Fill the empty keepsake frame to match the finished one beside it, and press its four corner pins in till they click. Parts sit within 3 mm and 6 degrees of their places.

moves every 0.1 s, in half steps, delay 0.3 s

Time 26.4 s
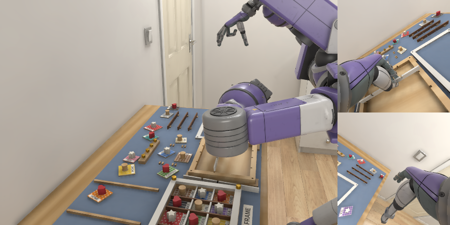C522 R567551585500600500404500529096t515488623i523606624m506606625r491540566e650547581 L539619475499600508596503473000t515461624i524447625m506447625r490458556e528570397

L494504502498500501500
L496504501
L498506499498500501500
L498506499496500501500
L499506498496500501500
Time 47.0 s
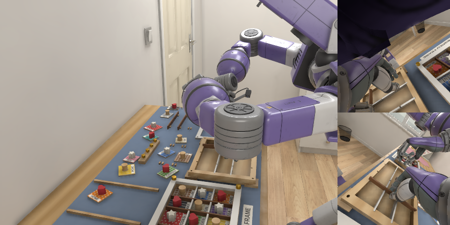C522 R546622479501600493479493403000t514540625i523555625m505553626r490544555e583548565 L541611443500600500405500531012t515467625i523440625m507440625r490460566e532563384

R501512498
R502510499501498504500
R500506500
R500504500500500500500
hold
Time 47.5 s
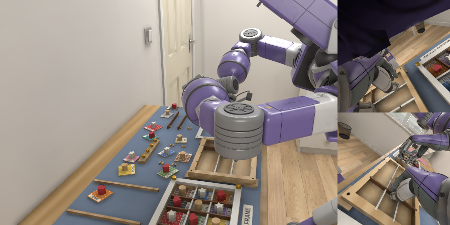C522 R546625478499600494479494402000t514540625i523554625m505553626r490544555e582548564 L541611443500600500405500531012t515467625i523440625m507440625r490460566e532563384

hold
R500500500
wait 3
R500502500t500513495i499493497m501493497
Rt500502500i500499500m500499500
Rt500499500i500501500m500501500
R500500500t500499500i500502500m499502500
R500492500t500498499i500502499m499502499
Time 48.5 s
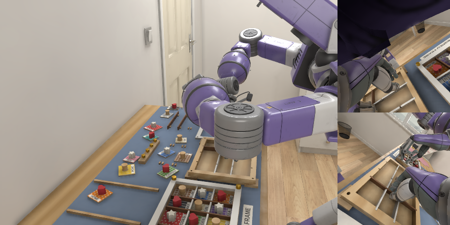C522 R546625478499600494479494402001t514539625i523555626m505554626r490544555e582548564 L541611443500600500405500531012t515467625i523440625m507440625r490460566e532563384

R499478502t500498500i500503500m499502500
R493460511500506500500t500493499i500506500m500506499r500499503
R484450524500516500500t500494500m501505500r500499505
R471460549500530500500t501496500i500502500r500499505
R456478570502544499500t501499500m501501500r500499505
R440492593502558499500m501501500r500499505
